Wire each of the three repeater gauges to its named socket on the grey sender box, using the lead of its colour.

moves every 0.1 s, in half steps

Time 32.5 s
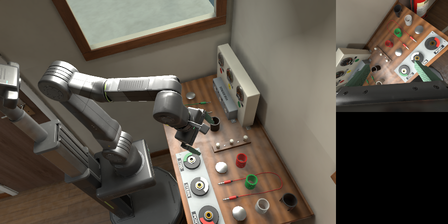C552 R504680353543590508452531418110e393619381

R500500500500500500471
R499506509499500503500
R498516520498502507500
R498534541494504513500
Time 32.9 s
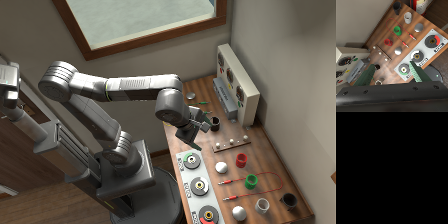C552 R504682355541591508451529418085e393619381

R497552563490506519500
R491564582483508519500
R485568595477508519500
R480564600472506512500
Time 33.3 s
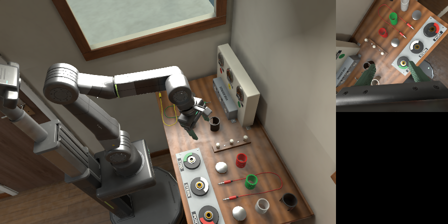C552 R502697375526596491443508419081e396619377

R480556600470504504500
R476548602470500494500
R473540603471496485500
R471534604476494479500
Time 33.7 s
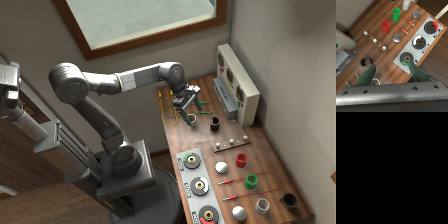C552 R497707397533589469443492418081e402619377

R469532604480490473500
R470536602487484470500
R473544597492482471500
R476550583498482475500
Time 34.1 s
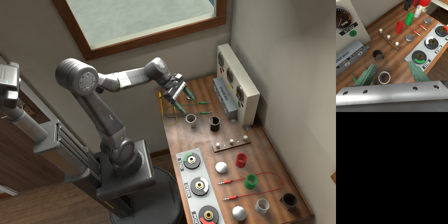C552 R491714416552578465450494414081e408619383

R480554569502484482500
R485546548502486489500
R489532529502490495500
R495516515
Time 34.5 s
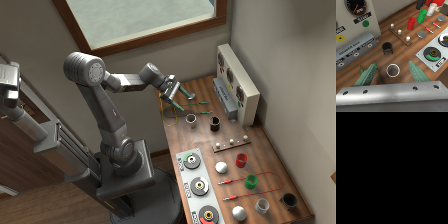C552 R488723428563572471459499409081e411620392

hold
R500502500
hold
hold
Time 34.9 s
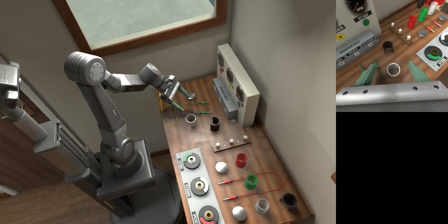C552 R487724429563572472459500409081e412620392

R501504497
R501518497e500518500
R499534498e500536500
R499546498e501544502
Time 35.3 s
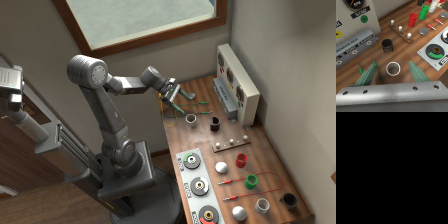C552 R487730429563572472459500409081e412623393

R500548500e502544506
R500546500e501542504
R499536498e499540496
R499520498e494532489
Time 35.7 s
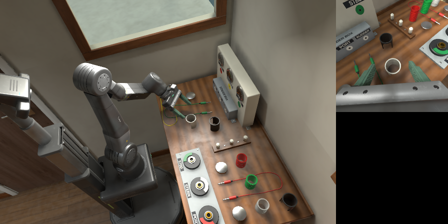C552 R487739429563572471459500409081e412633393

hold
hold
hold
hold
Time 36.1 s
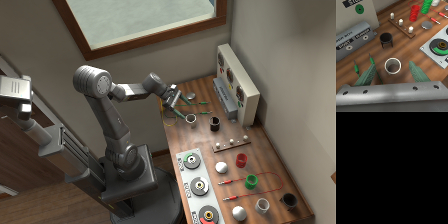C552 R487739429563572472459500409081e412635392

R501502497
R505514496
R511528494499500498500
R516546492
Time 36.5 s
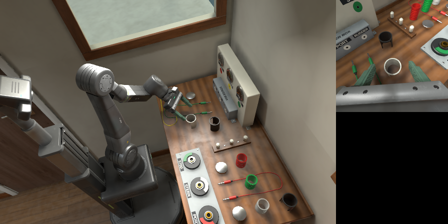C552 R489743428564572471459500409081e413635395

R520560491
R518562490
R514552491502498499488
R509534495
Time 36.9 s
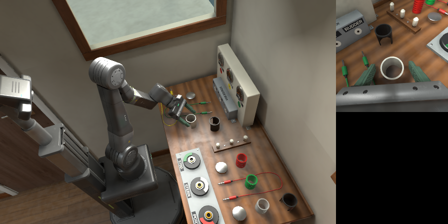C552 R493756427564571472460500408081e422638404

R505522496500500500500
R501510497
hold
hold
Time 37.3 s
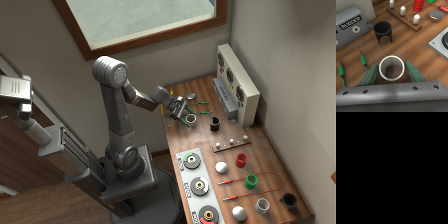C552 R493758426564571472460500409069e424639407

R499498498500500500482
R500500500
R500500500
hold
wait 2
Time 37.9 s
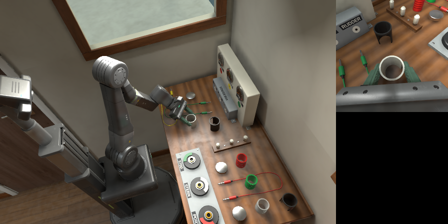C552 R493758426564571472460500409054e424639407

R500494494
R498488488
R494488477
R492492467
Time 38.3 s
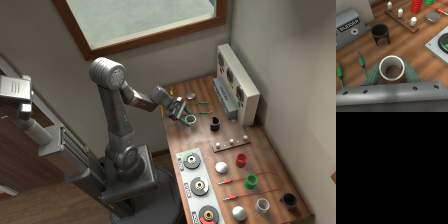C552 R492756423564572472460500409054e422638404

R492500467
R494508470
R496510482
R500508494
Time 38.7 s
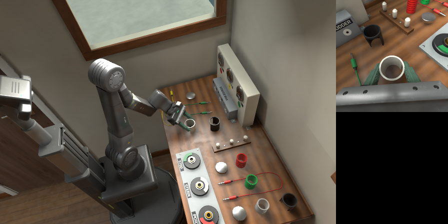C552 R491757418564572472460500409054e422637401

hold
hold
hold
R499500498500500500513
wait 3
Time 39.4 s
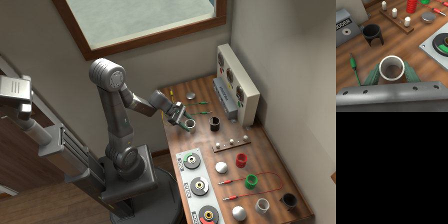C552 R491758418564572472460500409058e423637402

hold
hold
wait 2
R498488501
R496472501
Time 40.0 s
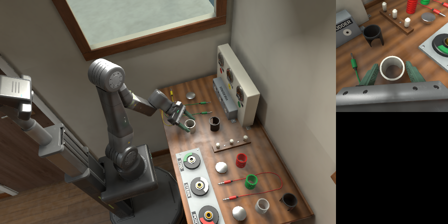C552 R491756418564572472460500409067e422637401

R492452503
R491436503501500502460
R494428508501498502500
R501434515499494504500
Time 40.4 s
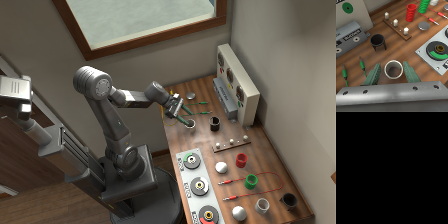C552 R490744419563572472460500408055e412634390

R518460534500482511500
R538490552502472516500
R552520564502462516500
R557538571503456514500
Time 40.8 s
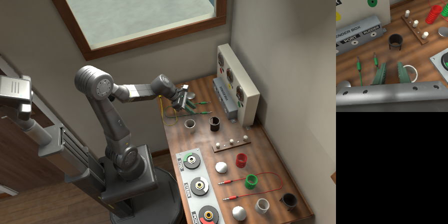C552 R498742432559580488483497401027e414635391

R553550566503458509500
R545554556506462504500
R530544538505474502500
R516530520503484501500
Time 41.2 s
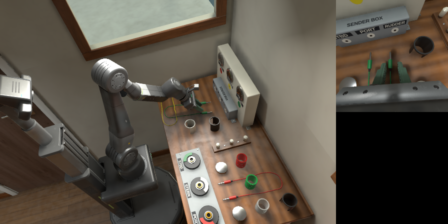C552 R507752442557582504507500400027e425638400

R505514509502492499500
R500504500
hold
hold
hold
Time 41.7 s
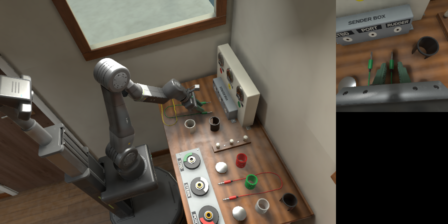C552 R508753443557582505509500400027e426638401

hold
hold
R499498498
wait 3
R502508499500504500500
R503520501500508500500
R508536504500512500500
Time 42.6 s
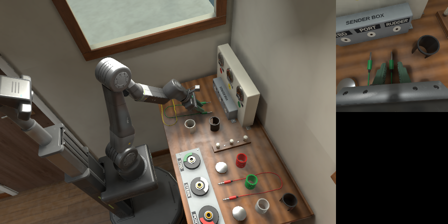C552 R508755443557582504506500400027e428639403

R510548505500516500500
R510546503500514500500
R506536500500508500500
R504522499
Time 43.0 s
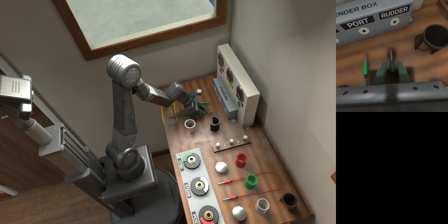C552 R510765444557582498497500400027e436643411

R502512499
hold
R499500498
hold
R499498498500500500473
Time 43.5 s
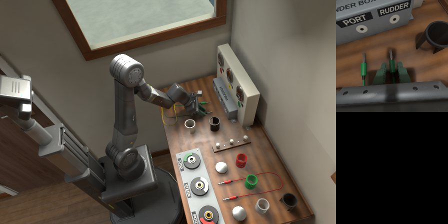C552 R510766444557582498497500400027e438644412

hold
hold
hold
hold
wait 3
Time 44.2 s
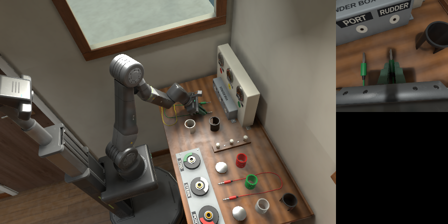C552 R510766444557582498497500400012e438644412

R496490499
R494478502
R498458511500496500500
R501442527500494500500
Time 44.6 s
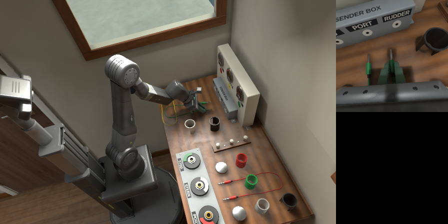C552 R510762445557582499498500400012e434642410

R502442554500488500500
R504454577500484500500
R505476594500480500500
R505496600500480500500
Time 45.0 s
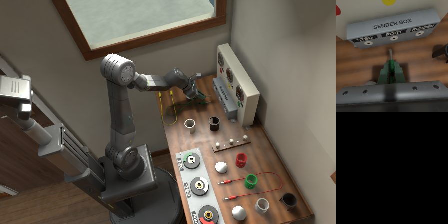C552 R511752464557582506511500401012e430642412

R505518587501482497500
R505532568502486499500
R506530540502490499500
R506522517
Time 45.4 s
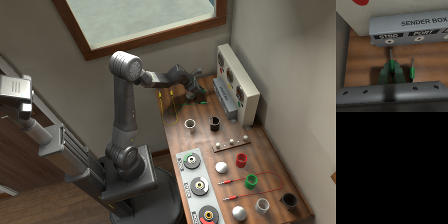C552 R513758477557582511520500402012e434647422

R503512503
hold
hold
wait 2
R511496500
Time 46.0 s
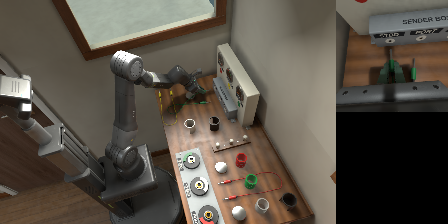C552 R513759477557582512520500402012e436648423

R524496502
R531496504
R529498503
R525498504
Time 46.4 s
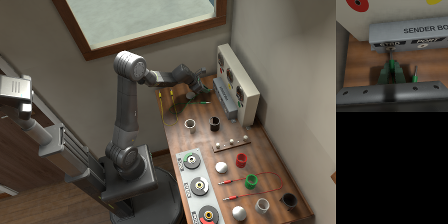C552 R519759478556582512520500402012e438649424

R525498504
R527498503
R529498505
R536498506
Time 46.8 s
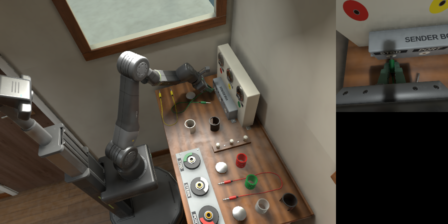C552 R524759479556582511520500402012e441651426

R539498508
R532498506
hold
R520498503
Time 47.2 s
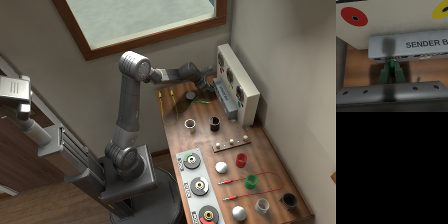C552 R526759480555583511520500402012e443652427

hold
R518498504
R509498501
R497498499
R497498497
R497498497
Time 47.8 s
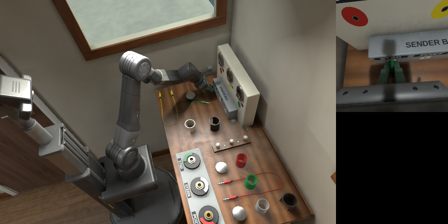C552 R526759480556582512520500402012e442652426

hold
hold
hold
R497498497500500500515
R497498497
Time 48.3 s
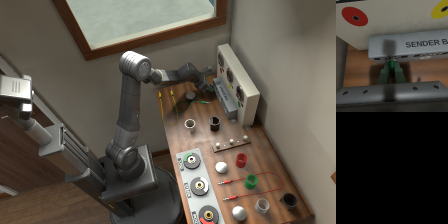C552 R526759480557582512520500402012e442652426

hold
hold
hold
hold
R492490496
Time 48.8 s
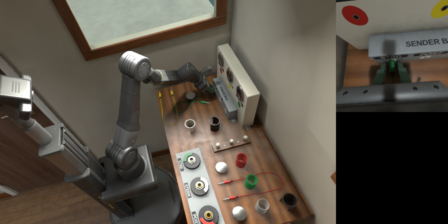C552 R526759480556582512520500402027e442652426

R485478495503502501500
R475458494509510507500
R460442495519522517500
R439444496529538528500
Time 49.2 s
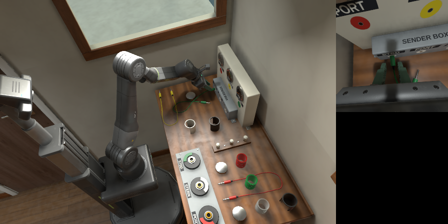C552 R521751479552584513512508401027e436647421

R419456499539548537500
R401476501541552543500
R386492502539552546500
R381498504537550546500
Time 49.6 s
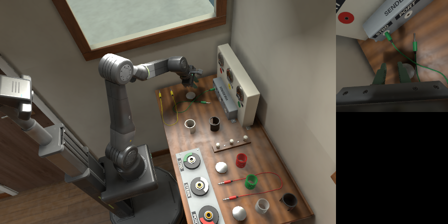C552 R503745480535591522475532409027e426641412

R380500502536550547500
R378500503534550548500
R378498503532548550500
R381496504531548553500
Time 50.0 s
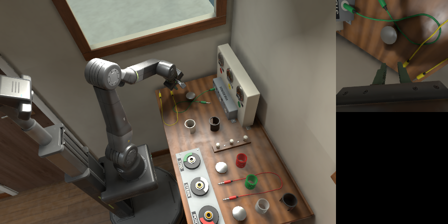C552 R474745481512591540428535440027e417637402

R383498505531548553500
R393510504529544553500
R410520502527540552500
R441524502519532542500
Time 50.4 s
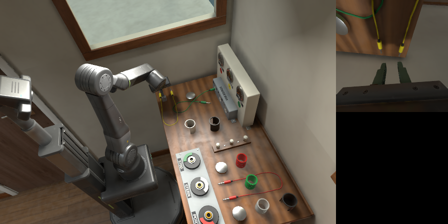C552 R451747483495581558404512475027e413635395

R468522501512520528500
R487516500505510515500
hold
hold
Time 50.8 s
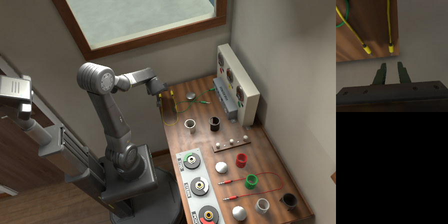C552 R446750483491577563401500485027e414635396

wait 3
R499500498
hold
R499500498
hold
hold
R500510500
R499524503500502500500
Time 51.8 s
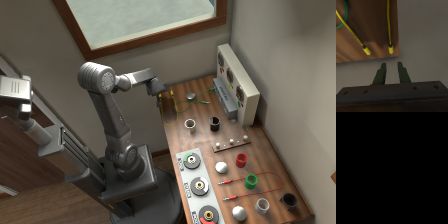C552 R446752483491577563401500485027e414636397

R500542506500506500500
R499554509502508499500
R499552509502506499500
R500542506500504500500
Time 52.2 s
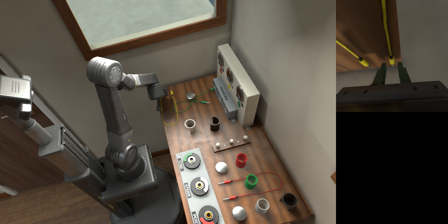C552 R446763486494577564401500490027e419638406

R499526503
R498514501
hold
hold
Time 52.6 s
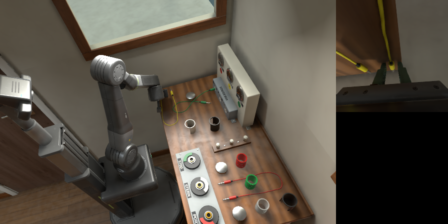C552 R446766486494577564400500490027e421640410

hold
R499500498500500500473
hold
hold
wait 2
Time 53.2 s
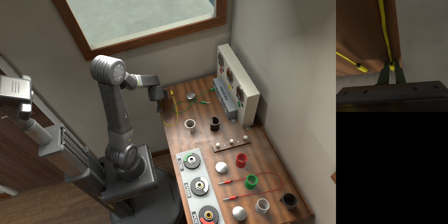C552 R446766486494577564400500490013e421640410

hold
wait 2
R501490497
R504478494500504500500
R513458489500510500500
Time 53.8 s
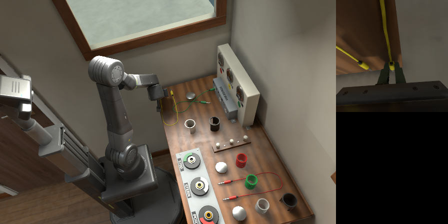C552 R447763485495577564400500493013e420639408

R523438488502516499500
R537422485502522499500
R548412485500526500500
R556412485500530500500
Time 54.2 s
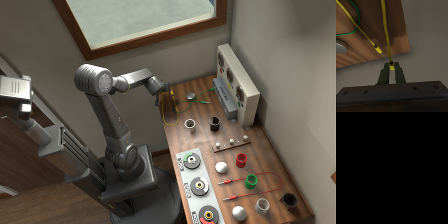C552 R455746482506577564400500509013e412635394

R564420484500534500500
R579438478500540500500
R592456472499546498500
R599470469499552498500
